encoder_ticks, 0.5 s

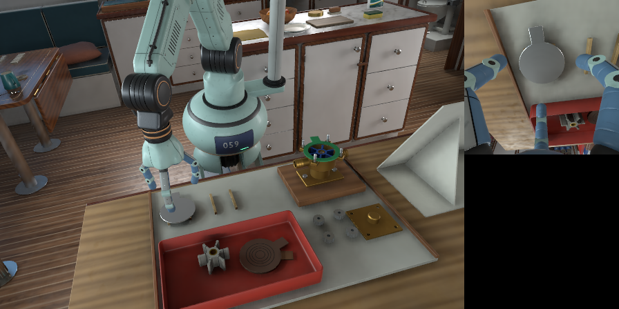R joints 29 25 97 7 50 -84, 432 -240 82, 0 1 -100, 63 78 1, 101, tips 0 -59 147, 51 29 146, -50 29 147. Torso joints 248. Base. Camera 1073 -208 593, -81 15 -56, 24 97 -8
2376,2328,3156,2125,2621,1091,101,0,-59,147,51,29,146,-50,29,147,248,0,0,2048

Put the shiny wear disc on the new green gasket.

2378,2351,3165,2125,2586,1087,101,0,-59,147,50,29,146,-50,29,147,248,0,0,2048
